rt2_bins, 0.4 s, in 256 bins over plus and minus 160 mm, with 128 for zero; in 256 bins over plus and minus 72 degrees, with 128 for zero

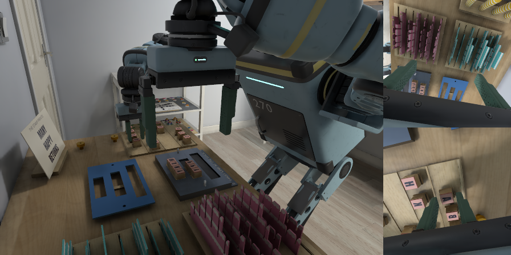R 557 -191 38, -1 -1 -100, 100 -3 -1, 34. L 596 294 255, 0 1 -100, 100 -5 0, 110. Base. Camera 752 587 398, -44 -82 -38, -89 46 3

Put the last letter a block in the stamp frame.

0 128 128 119 128 128 128 176 128 128 128 128 128 128 0 128 128 128
